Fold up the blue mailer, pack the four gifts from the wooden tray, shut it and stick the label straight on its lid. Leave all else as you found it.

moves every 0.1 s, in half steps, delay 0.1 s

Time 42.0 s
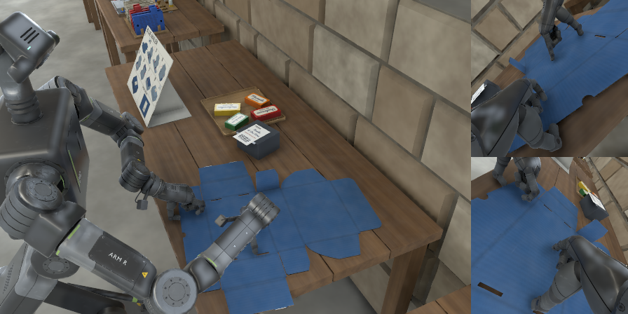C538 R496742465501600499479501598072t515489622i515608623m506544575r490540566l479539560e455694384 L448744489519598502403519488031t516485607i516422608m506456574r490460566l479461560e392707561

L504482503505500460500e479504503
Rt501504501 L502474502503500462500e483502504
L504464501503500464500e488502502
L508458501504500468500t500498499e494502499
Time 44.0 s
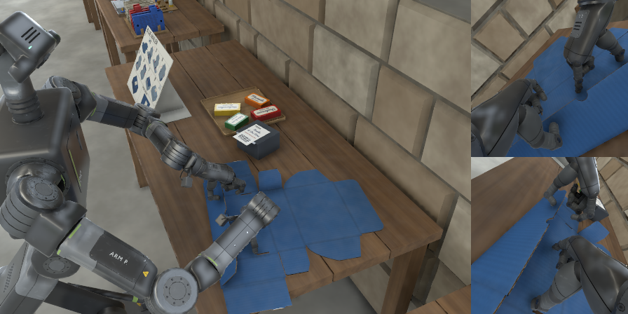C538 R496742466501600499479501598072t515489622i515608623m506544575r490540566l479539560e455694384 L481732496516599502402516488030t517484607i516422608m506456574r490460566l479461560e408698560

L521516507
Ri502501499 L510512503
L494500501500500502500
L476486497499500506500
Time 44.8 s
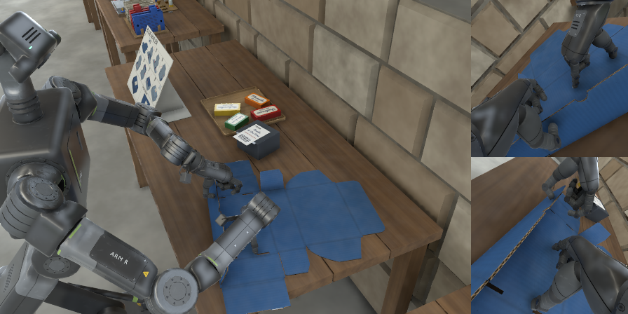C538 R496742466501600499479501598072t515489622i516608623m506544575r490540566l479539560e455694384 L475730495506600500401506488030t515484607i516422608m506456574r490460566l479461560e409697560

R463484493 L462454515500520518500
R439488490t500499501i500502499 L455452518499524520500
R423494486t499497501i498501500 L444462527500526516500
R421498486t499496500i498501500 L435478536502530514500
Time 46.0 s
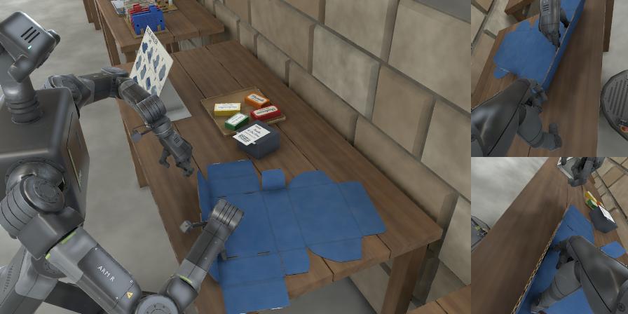C538 R473742462501600501479499598073t514486622i514604624m506544575r490540566l479539560e445699371 L437721517481598510414479546030t516484607i516422608m506456574r490460566l479461560e382675587

Rt502503501 L490556517495512491500
L498548512495506491500
Rt502504501i502504499 L501530506497504494500
hold
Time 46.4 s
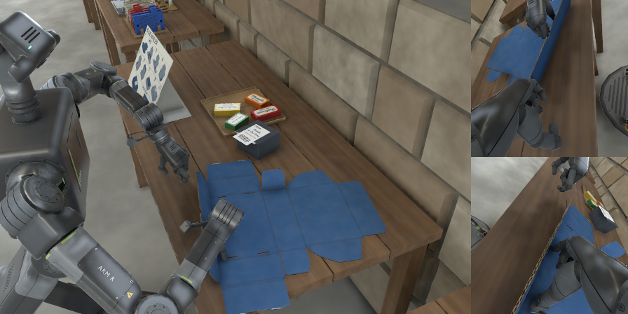C538 R474742462501600501479499598073t514486622i514604624m506544575r490540566l479539560e445699371 L434731521487599508417485553030t516484607i516422608m506456574r490460566l479461560e371671590

Rt502504502i502504499
R498516498
Rt503505502i503503499
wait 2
Ri502504499 L502498498
Rt502505501
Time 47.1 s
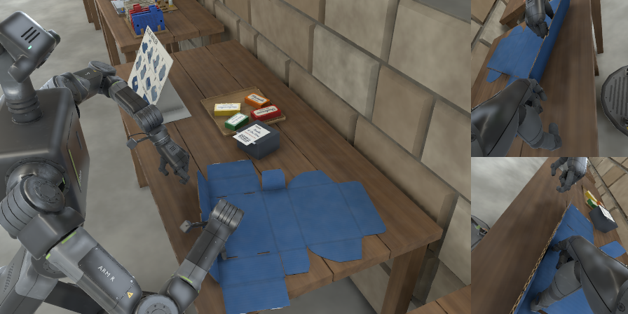C538 R474742462501600500479500598072t515487623i515605624m506544575r490540566l479539560e446699371 L434732521488599508417486554030t516484607i516422608m506456574r490460566l479461560e370671590

L502498498
hold
hold
hold
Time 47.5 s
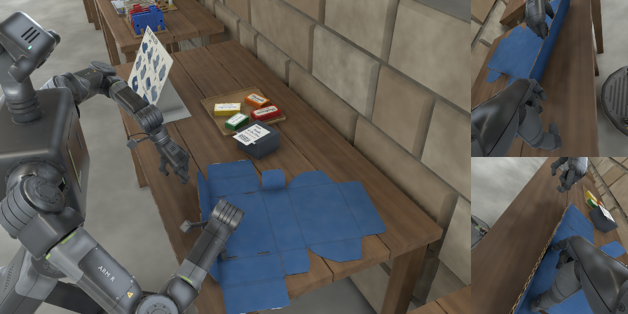C538 R474742462501600500479500598073t515487622i515606623m506544575r490540566l479539560e446699371 L435732521488599508417486554030t516484607i516422608m506456574r490460566l479461560e371671590

Rt502506501
Rt502505501
hold
hold
Ri501501500
hold
hold
Ri501501500
hold
hold
hold
Ri501500500
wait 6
Ri501499500
hold
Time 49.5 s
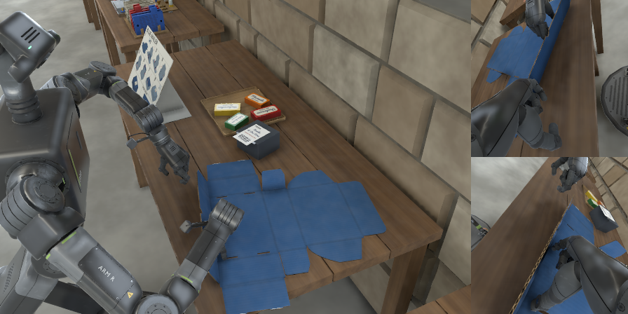C538 R474742462501600500479500598073t515487622i515606623m506544575r490540566l479539560e446698371 L435732521488599508417486554030t516484607i516422608m506456574r490460566l479461560e371671590

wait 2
Ri501497501
Ri501495502
Ri502493503
Ri502491503
Ri502490503
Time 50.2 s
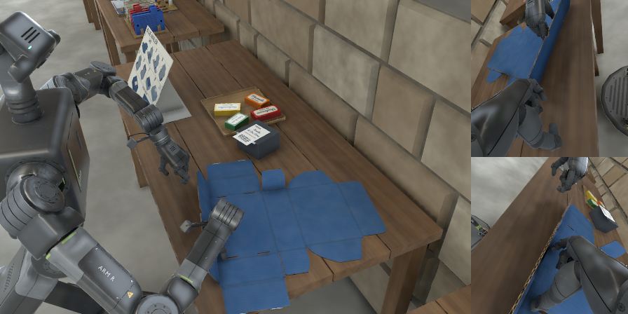C538 R474742462501600500479500598073t515487622i515606623m506544575r490540566l479539560e446698371 L435732521488599508417486554030t516484607i516422608m506456574r490460566l479461560e371671590

Ri501490503
Rt501505501i501489503
Ri501489503
Ri501488503
Ri502488503
Ri502488503
Ri502488503
hold
hold
hold
hold
hold
hold
hold
hold
hold
hold
hold
hold
hold
hold
hold
hold
hold
hold
Rt500505501
hold
Ri502488503
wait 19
Ri503488503
hold
hold
hold
hold
hold
Ri502488503
hold
hold
hold
hold
hold
hold
hold
hold
hold
Ri501489503
hold
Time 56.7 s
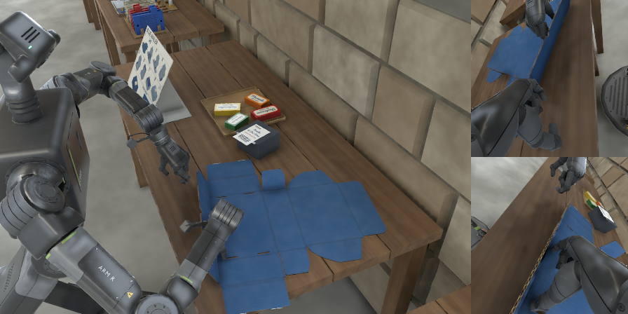C538 R474741463501600501479499598071t515487622i516603625m506544575r490540566l479539560e445699371 L435732521488599508417486554030t516484607i516422608m506456574r490460566l479461560e371671590

hold
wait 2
Ri502490502
hold
Ri502491502
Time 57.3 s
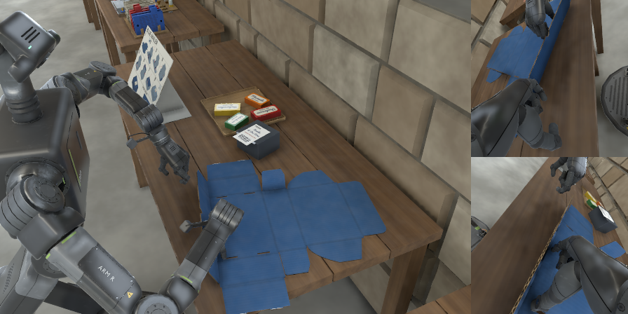C538 R474741463501600501479499598071t515487622i515602625m506544575r490540566l479539560e445699371 L435732521488599508417486554030t516484607i516422608m506456574r490460566l479461560e371671590

Rt501505500
Ri502490503
Rt501505501i502489503
Rt501506502i502488503
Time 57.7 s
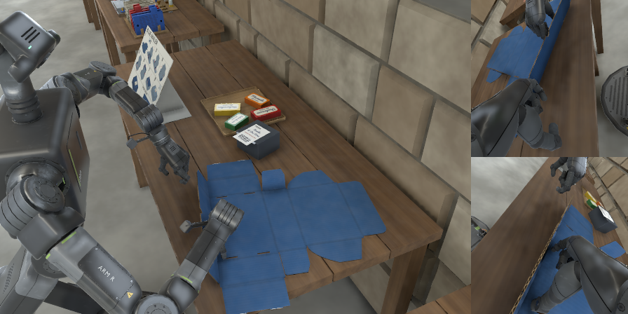C538 R474741462501600501479499598071t515487621i515603625m506544575r490540566l479539560e445699371 L435732521488599508417486554030t516484607i516422608m506456574r490460566l479461560e371671590

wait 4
Rt502506501
hold
hold
Rt501504500
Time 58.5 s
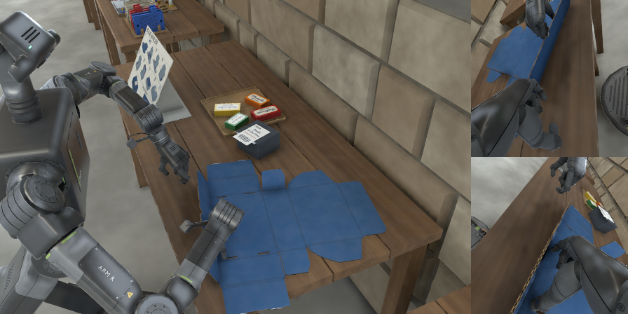C538 R474741463501600501479499598070t516488622i515602625m506544575r490540566l479539560e446699371 L435732521488599508417486554030t516484607i516422608m506456574r490460566l479461560e371671590

hold
hold
hold
Rt501504501
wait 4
Ri501489502
hold
hold
R497516490498498502500 L497498492500498500500
R494512485498496502500 L492498487500496500500
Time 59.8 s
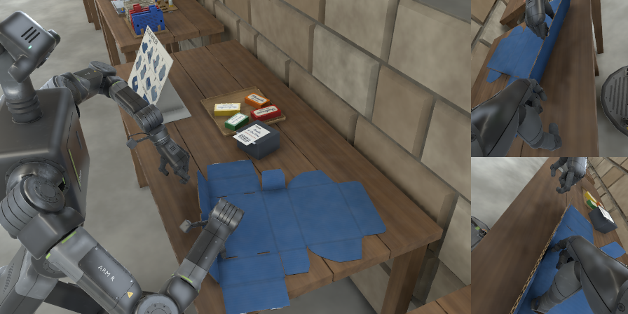C538 R474741463501600501479499598070t516488622i515602624m506544575r490540566l479539560e446699371 L435732521488599508417486554030t516484607i516422608m506456574r490460566l479461560e371671590

R491512479498492502500t502503501 L488498482500496500500
R489512474498490502500 L486500482500496500500
R488512470498490502500i502492502 L486498482500496500500
R488514470498490502500t503500500 L490498485500496500500
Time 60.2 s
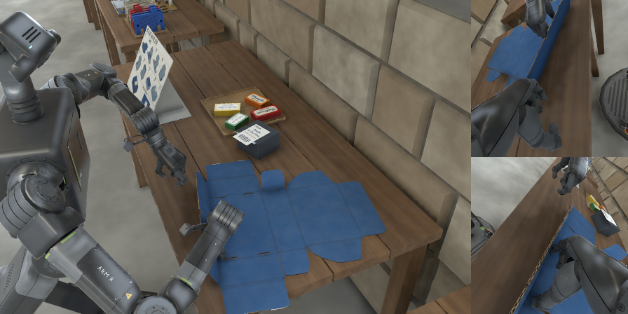C538 R472741460500600501474499597064t515492623i515599625m506544575r490540566l479539560e445698370 L432732517488599507415486551030t516484607i516422608m506456574r490460566l479461560e371673589

R489516474498490502500 L493500489
R493518479 L495500491
R496520485498496502500t502500500
Ri503493502
